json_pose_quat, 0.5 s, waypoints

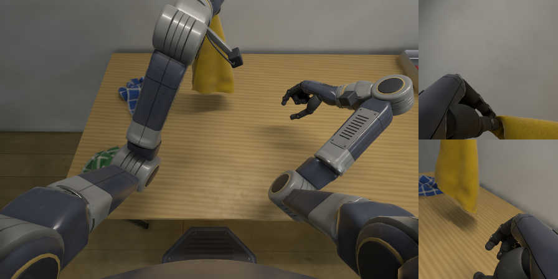R 491 -245 982, -3 45 -89, 90 39 17, 21, tips 15 21 124, 15 72 125, 6 43 75, -10 40 66, -21 39 60. L 619 -5 1220, 79 12 -60, -56 55 -62, 0, tips 15 -42 126, 16 -55 127, 6 -45 63, -10 -43 56, -22 -42 51. Base. Head 0 60. Camera 100 -1 1479, 49 0 -87, 0 -100 0
{"right": {"position": [0.491, -0.245, 0.982], "rotation": [0.138, -0.518, -0.823, -0.188], "gripper": 0.021, "thumb": [0.015, 0.021, 0.124], "index": [0.015, 0.072, 0.125], "middle": [0.006, 0.043, 0.075], "ring": [-0.010, 0.040, 0.066], "little": [-0.021, 0.039, 0.060]}, "left": {"position": [0.619, -0.005, 1.220], "rotation": [0.416, -0.447, 0.776, -0.160], "gripper": 0.000, "thumb": [0.015, -0.042, 0.126], "index": [0.016, -0.055, 0.127], "middle": [0.006, -0.045, 0.063], "ring": [-0.010, -0.043, 0.056], "little": [-0.022, -0.042, 0.051]}, "base": [0.000, 0.000, 0.000], "head": [0.000, 1.050]}

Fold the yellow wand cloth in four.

{"left": {"position": [0.644, -0.029, 1.217], "rotation": [0.457, -0.400, 0.792, -0.067], "thumb": [0.021, -0.085, 0.102], "index": [0.025, -0.012, 0.101]}, "head": [-0.001, 1.051]}
